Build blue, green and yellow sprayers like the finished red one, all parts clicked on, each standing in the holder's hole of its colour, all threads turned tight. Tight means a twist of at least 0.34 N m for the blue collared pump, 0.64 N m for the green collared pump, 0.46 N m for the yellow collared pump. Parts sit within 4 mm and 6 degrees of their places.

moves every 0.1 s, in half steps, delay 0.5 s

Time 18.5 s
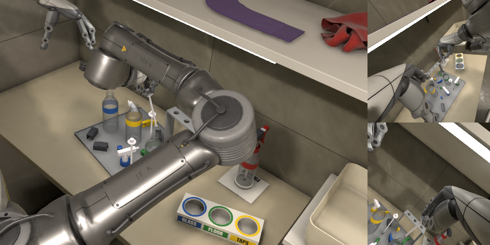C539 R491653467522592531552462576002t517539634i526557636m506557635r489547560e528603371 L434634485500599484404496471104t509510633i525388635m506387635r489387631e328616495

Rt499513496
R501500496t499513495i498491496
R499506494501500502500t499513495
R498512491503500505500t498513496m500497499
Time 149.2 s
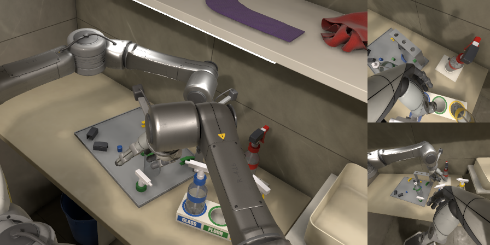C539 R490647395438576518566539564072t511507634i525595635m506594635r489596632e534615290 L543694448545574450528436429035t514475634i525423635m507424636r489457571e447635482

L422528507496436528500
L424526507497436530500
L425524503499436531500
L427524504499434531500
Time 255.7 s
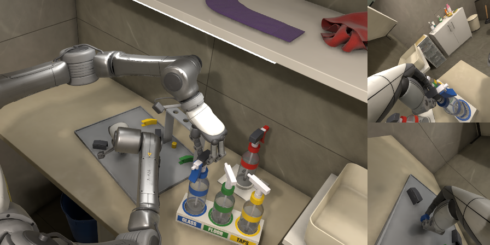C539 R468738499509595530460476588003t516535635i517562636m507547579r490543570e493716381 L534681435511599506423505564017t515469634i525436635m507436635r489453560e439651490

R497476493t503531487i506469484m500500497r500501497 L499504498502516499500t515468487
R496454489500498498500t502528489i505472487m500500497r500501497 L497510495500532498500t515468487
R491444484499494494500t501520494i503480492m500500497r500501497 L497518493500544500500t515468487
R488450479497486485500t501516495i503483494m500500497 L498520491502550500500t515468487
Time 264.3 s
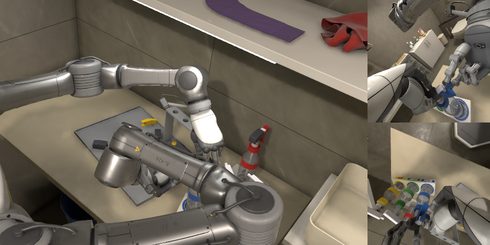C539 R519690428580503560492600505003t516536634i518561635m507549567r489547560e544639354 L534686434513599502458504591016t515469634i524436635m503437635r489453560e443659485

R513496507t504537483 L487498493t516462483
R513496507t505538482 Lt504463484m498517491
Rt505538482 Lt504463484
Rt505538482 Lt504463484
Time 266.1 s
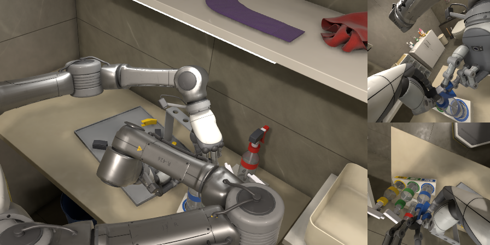C539 R520690428580504560492600505003t516536634i517561635m507549567r489547560e545639353 L533686433513599501458504591017t515469634i525436635m506436635r489453560e443659485

R509496506t504535484i507466481 Lt504464485i498517493
R505496503t504534485i507467482 L495498497t504465486m500516492
R503496503t504533485i507467483 L498498500500500500500t504466486i498516493
R500498502t504533486i507468484 L500498500t504467487i498516494m500515493
R496498499500500500500t504532486 L498496500t504468488
Rt503532487i506469484 L498496501t504468488i497515494
Rt503530487i506470485 Lt504468488
Rt502523492i504478490 Lt504469488
Rt501515496i502485495 Lt504469488
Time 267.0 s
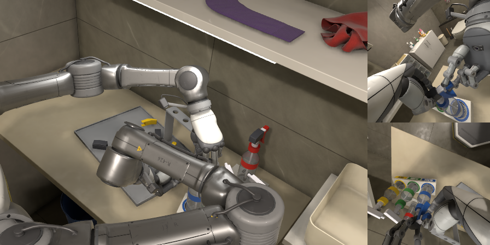C539 R520690428580503560492600505003t516536634i517561635m507549567r489547560e545639353 L534686433513599501458504591017t515469634i525436635m507436635r489453560e443659485

Rt501515496 Lt504469488
Rt502519494i500482493 Lt504469488
Rt502516495i502486494 Lt504469488
Rt501508498i501493498 Lt504469488
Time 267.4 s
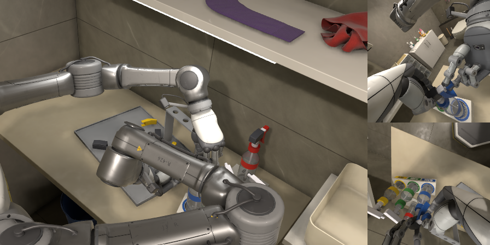C539 R520690428580503560492600505003t516536634i517561636m507549567r489547560e545639353 L534686434513599501458504591017t515469634i525436635m508436635r489453560e444659484

Rt500499500i501500500 Lt504469488
Ri500501500 Lt504469488
Rt500499500 Lt505469488
Ri500501500 Lt505469488
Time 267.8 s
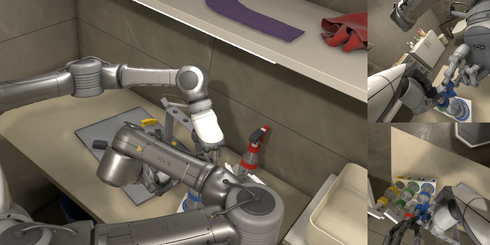C539 R520690428580503560492600505004t516535635i517561636m507549567r489547560e545639353 L534686434513599501458504591017t515469634i525436635m508436635r489453560e444659484

Rt500499500i500501500 Lt505469488i498515494
R496498499t499495500i499506500m500500501r500499501 Lt505469488m498516492
Rt499492499i499510499m500499505r500498505
Rt499492499i499511499m500499504r500499506
Rt499496500m500499508r500500507
Rt500499500i500503500m500500505r501499506
Rt500501500m500500505
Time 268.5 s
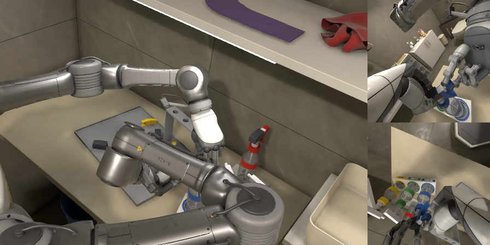C539 R520690428580503560492600505007t516533635i517564636m507549567r489547560e545639353 L534686434513599501458504591017t515469634i525436635m508436635r489453560e444659484

R491498496r500499503
R478498491t500501500m500500502e497500512
R465498484m500500502e492498525
R455498481m500500502e488494536
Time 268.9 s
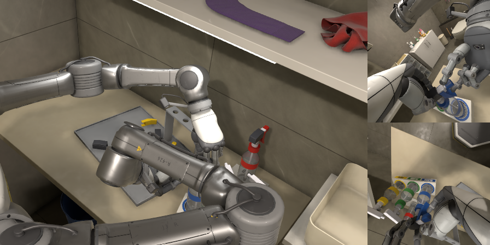C539 R520690428580503560492600505020t514525634i516575635m507547573r489545566e545639353 L534686434513599501458504591017t515469634i525436635m507436635r489453560e443659485

R459500482m500500502e485488538
R468500486e489484528
R481498494e494490515
R491498496e499496504
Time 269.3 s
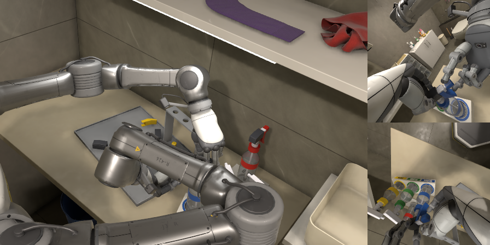C539 R518690427580503560492600505020t514525634i517576635m507547577r489544571e544639355 L534686434513599501458504591017t515469634i525436635m507436635r489453560e443659485

hold
hold
hold
Rt500499500i499502500
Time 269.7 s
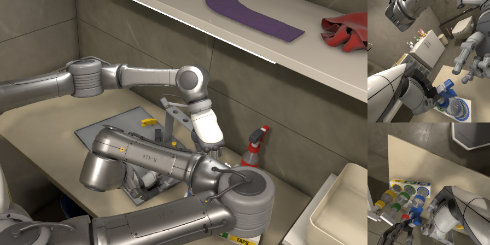C539 R511690424580503560492600505019t515526634i517576635m507547580r489544571e542637362 L534686434513599501458504591017t515469634i525436635m507436635r489453560e444658484

Rt498488502i500517500m499503509r500500504
Rt494464499i500541493m497520531r499507525
Rt493449490i503555482m497560540r498542548
Rt494449479i509548477m500582525r495585538
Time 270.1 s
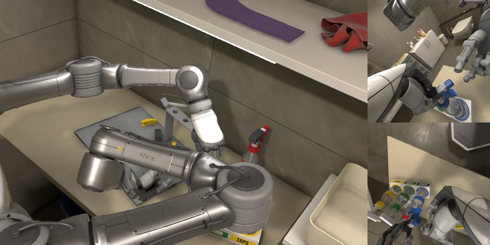C539 R510690423580503560492600505019t515526634i517576635m507547580r489544571e541636363 L534686434513599501458504591017t515469634i525436635m507436635r489453560e443658484

Rt496467480i508528482m502569504r499588512
Rt499484488i505512491r503554492
Rm501518492r504520491
Rr502509494
R494502501500498500500t500498497m500506497 L496498499500504500500
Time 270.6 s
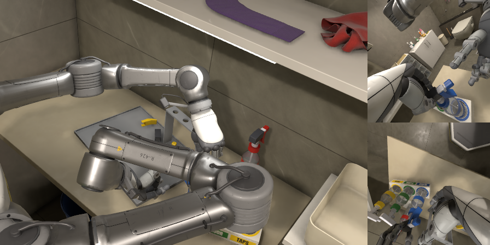C539 R510690423580503560492600505081t509494634i517614629m504567611r488551599e541636363 L534686434513599501458504591017t515469634i525436635m507436635r489453560e443658485

R482514508497492503500 L496498499500516500500
R467530517493486511500 L496498499500532500500
R450550519490476518500 L498496500500544500500
R434564518486468525500e503536497 L499496498500550502500
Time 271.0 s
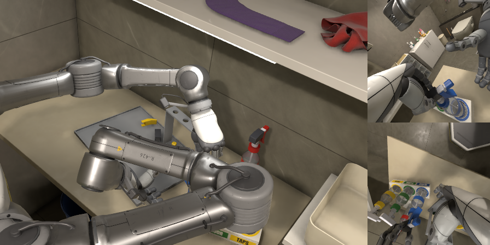C539 R510690423580503560492600505104t506463617i524642612m506637615r488636612e541636363 L534686434513599501458504591017t515469634i525436635m507436635r489453560e443658485

R422566509486464532500e507538487 L497498497500544502500
R416562501488462536500e510540476 L496498499500532502500
R409556495489460539500e509538471 L496496499500516500500
R406548490492460541500e513538462 Lt507469488m498516491
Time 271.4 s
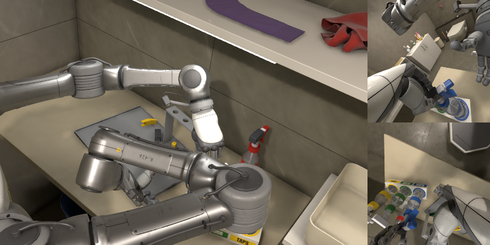C539 R506693425577508564489599502104t506461615i524642612m506643612r489643608e541638364 L534686434513599500469504595017t515469634i525436635m507436635r489453560e445659483

R400534487497460547500e512534456
R396520486502462552500 Lt508469488i498514495m499516492
R396502488508464555500 Lt508469488m501515493
R399488493513466558500e510534447 Lt508469488
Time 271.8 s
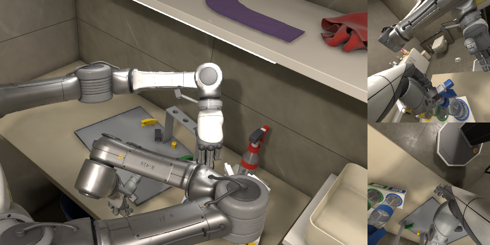C539 R490708429555529578469594488104t506461615i524642612m506643612r489643608e541647363 L534686434511599495500505600017t515469634i525436635m507436635r489453560e452657475

R409466502520472562500e508528446
R425448511526478566500e508518448 Lt508469488m498517491
R448436521532488565500e508506457 Lt508469488
R470428530538498564500 Lt508469488
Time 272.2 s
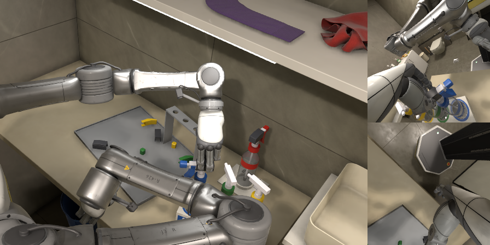C539 R469716427520543588445579474104t506461615i524642612m506643612r489643608e543655357 L534686433511599495502505600017t515469634i525436635m505436635r489453560e452656475

R497424538541508561500 Lt508469488i498515494m500515492
R524426547542518557500 Lt508469488
R548434548541526553500 Lt508469488
R568444544538534548500 Lt508469488m499516492
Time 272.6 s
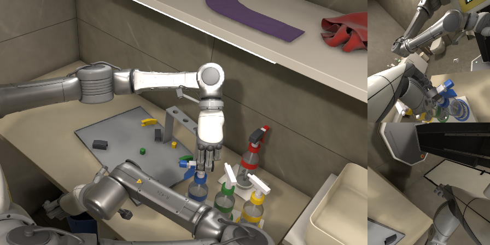C539 R448710427485532593421553469104t506461615i524642612m506643612r489643608e545662347 L534686433511599495502505600017t515469634i525436635m507436635r489453560e452656475

R581456539534540541500 Lt508469488m499516492
R591468533529544535500 Lt508469488
R597480526526548531500 Lt508469488
R602492520521550525500 Lt508469488
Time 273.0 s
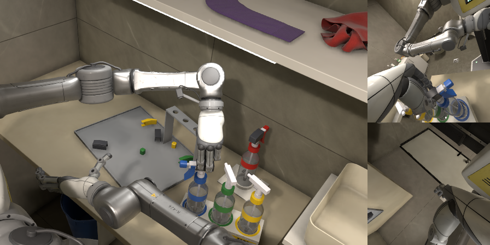C539 R448693436483498599403521484104t506461614i524642612m506643612r489643608e545667339 L534686433511599495502505600017t515469634i526436635m506436635r489453560e452656475

R604502512515552522500 Lt508469488
R603508505512556521500 Lt508469488
R601516497508560518500 Lt508469488
R597522490505562515500 Lt508469488
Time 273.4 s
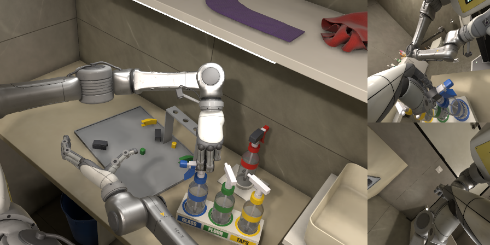C539 R466683444514475596401491512104t506461615i524642612m506643612r489643608e539687328 L534686433511599495502505600017t515469634i526436635m505436635r489453560e452656475

R586526485497564514500e418582501 Lt508469488
R572528484491562512500e424568517 Lt508469488
R558522489489544510500 Lt508469488
R548510495493524504500 Lt508469488
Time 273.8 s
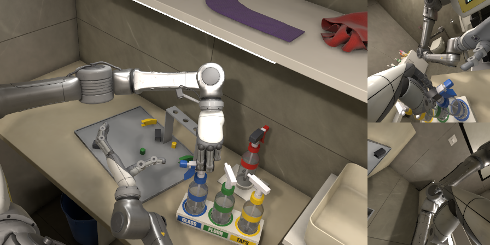C539 R490682447551470581415472544104t506461614i524642612m506643612r489643608e527707320 L534686433511599495502505600017t515469634i526436635m505436635r489453560e452656475

R546502498 Lt508469488
R548500497 Lt508469488
R548498499 Lt508469488
R548496499 Lt508469488
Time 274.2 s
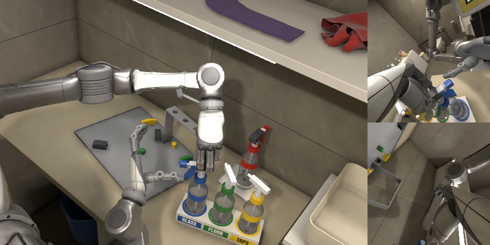C539 R510688443583478551444465575104t506461614i524642612m506643612r489643608e510724319 L534686433511599495502505600017t515469634i526436635m505436635r489453560e452656475

R541496499 Lt508469488
R535498500 Lt508469488
R518498500 Lt508469488
Lt508469488
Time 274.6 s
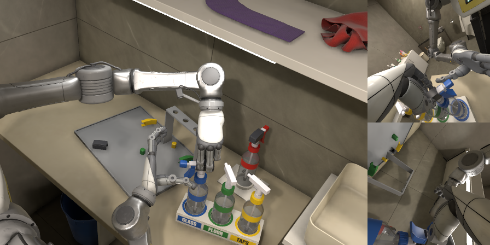C539 R521690442588481543453467582104t506461615i524642612m506643612r489643608e510724318 L534686433511599495502505600017t515469634i526436635m505436635r489453560e452656475

Lt509469488i497515494
Lt509469488
Lt509469488
Lt509469488
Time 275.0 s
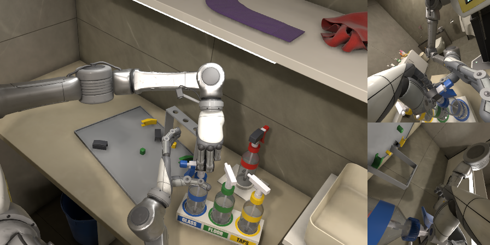C539 R531690442588481543453467582104t506461615i524642612m506643612r489643608e514720316 L534686433511599495502505600017t515469634i526436635m505436635r489453560e452656475

R500498500 Lt509464485i497518493m500518491
R509498498 Lt510454477i496523489m500523487
R519498498500502500500 Lt510453476i496524489
R521498499e515486499 Lt511451474i497526488m500525486
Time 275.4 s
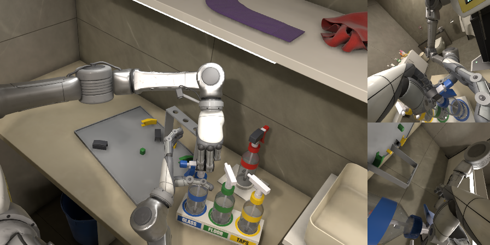C539 R531690442588481543453467582104t506461615i524642612m506643612r489643608e515720316 L534686433511599495502505600017t515469634i525436635m505436635r489453560e452656475

R516496500e515486499 L494498501i499527488
R510496500500498500500 L492498500i496526488
R506496501 L489498502500500502500i495525489
R510496500
R515496499 L488500499
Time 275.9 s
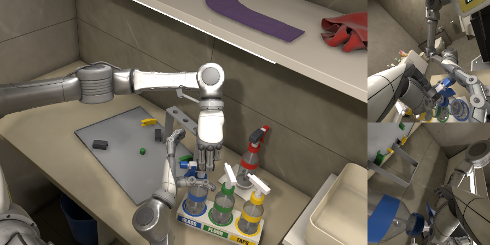C539 R534690441589481542454467582104t506461615i524642612m506643612r489643608e515719315 L534686433511599495502505600016t515468634i522435635m505436635r489453560e452656475

R520496501 L486500499
R524496502500498502500 L484500500
R526496502 L482500500t507450474i499525488m500523487
R524496502498498500500 L482500498499500504500t507450474
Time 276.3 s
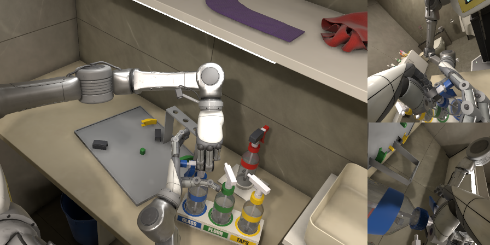C539 R536690441588481543453467582104t506461615i524642612m506643612r489643608e517717315 L534686433511599495501505600016t515469634i525437635m506437635r489453560e452656475

R526496502 L482502498t507450474m500523487
Lt507450474
Lt507450474
Lt507450474i495524489
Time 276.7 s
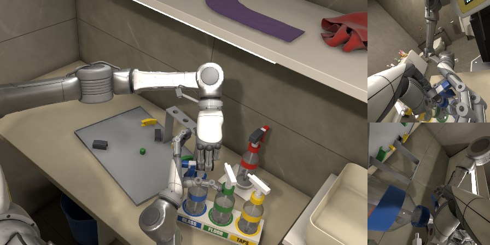C539 R538690441588481543453466582104t506461615i524642612m506643612r489643608e517717314 L533686434511599495502505600016t515470634i522437635m506438635r489453560e452657476

Lt507450474
Lt507450474
R522494501 Lt507450474i498524488
R518494502 L486498499500500502500t507450474
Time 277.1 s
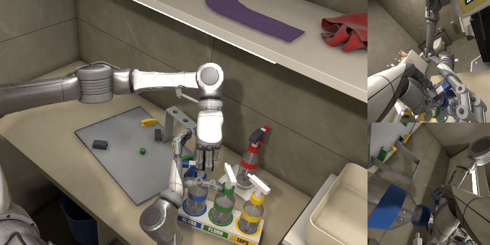C539 R538690441589481542454467582104t506461615i524642612m506643612r489643608e517717314 L533686433511599495502505600016t515470634i526438635m505438635r489453560e452657475

R510494500500498500500 L492498500500500500500t507450474
R506496501 L494498501t507450474i494523489
R500496500 L496498501t507450474
R492496500500496500500 L498498501t507450474
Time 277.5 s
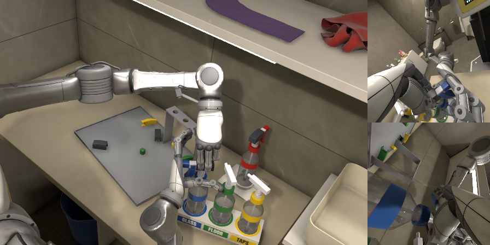C539 R538690441589481542454467582104t506461615i524642612m506643612r489643608e517717314 L533686434510599495502505600016t515470634i522437635m505438635r489453560e452657475

R484498498500498500500 L498498500t507450474
R473498500 L498496500500500498500t507450474
R465498500 Lt507450474
R451498501 Lt507450474
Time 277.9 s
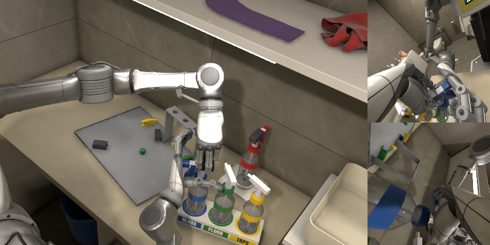C539 R538690441589481541455467583104t506461615i524642612m506643612r489643608e517717315 L534686433511599495502505600016t515470634i528438635m506438635r489453560e452656475

R436498502 L496498501t507450474
R428498502e475524519 Lt507450474
R426500499e475524521 Lt507450474
R434500499 Lt507450474
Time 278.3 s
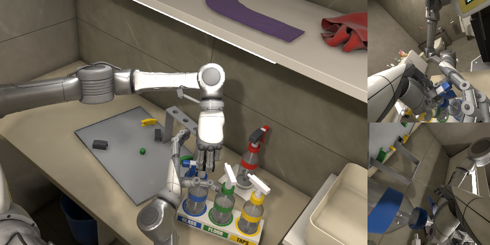C539 R535690441589482542454467583104t506461615i524642612m506643612r489643608e516718315 L534686433511599495502505600016t515470634i528438635m506437635r489453560e452656475

R449498500 Lt507450474
R469498501 Lt507450474
R485498501 Lt507450474
Lt507450474
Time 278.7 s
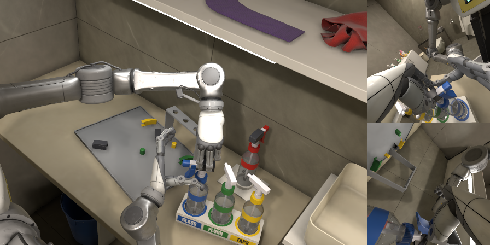C539 R524690441589482542454467582104t506461614i524642612m506643612r489643608e511723318 L534686433511599495502505600016t515470634i528438635m506437635r489453560e452656475

Lt507450474
Lt507450474
Lt507450474
Lt507450474
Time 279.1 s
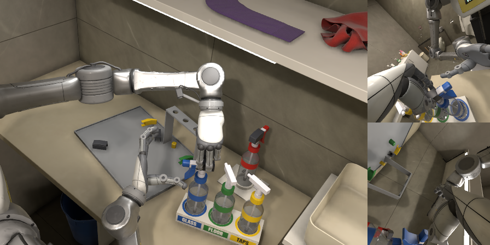C539 R513690441589482542454467582104t506461615i524642612m506643612r489643608e506727320 L534686433511599495502505600016t515470634i528438635m506437635r489453560e452656475

R486502507499500504500 Lt507450474
R469506518498498510500 Lt507450474
R450510531495498513500 Lt507450474
R433514542494498517500e459524560 Lt507450474
R435514540494498515500 Lt507450474
R452510528495496513500 Lt507450474
